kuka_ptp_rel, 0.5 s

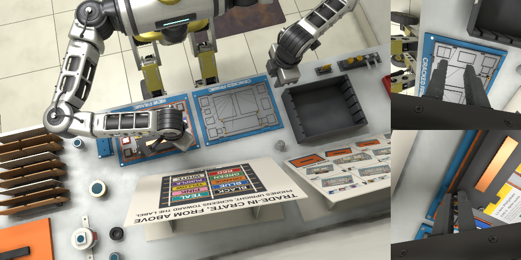R joints 84 30 -80 107 -93 98 -54, 404 -83 25, 0 0 -100, -77 -64 0, 8. L joints 122 70 -102 131 -70 97 -30, 310 255 111, 0 0 -100, 100 -1 0, 25. Torso joints 239. Base. Camera 668 -67 989, -29 5 -96, 25 97 -2

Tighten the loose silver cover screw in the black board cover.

R: PTP_REL {A1 0.88, A2 0.12, A3 0.13, A4 0.02, A5 0.92, A6 0.09, A7 55.14}
R: GRIP(0.4)
L: PTP_REL {A1 0.70, A2 -0.25, A3 0.50, A4 -0.52, A5 0.97, A6 0.76, A7 -0.07}
SET_torso({t1 -6.3})
